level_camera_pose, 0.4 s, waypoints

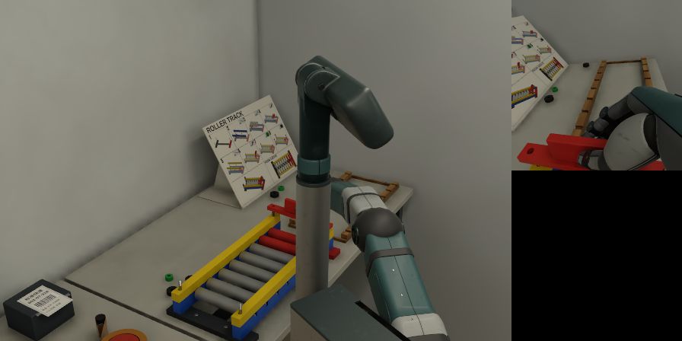R 115 825 1560, -62 66 42, 63 10 77, 7, tips 16 34 125, 25 55 125, 6 57 125. Base. Camera 955, -1 41 91, 100 2 0
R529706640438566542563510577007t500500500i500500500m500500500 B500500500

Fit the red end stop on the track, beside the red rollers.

R528707641438566542563510577000t504516495i497488495m500495498
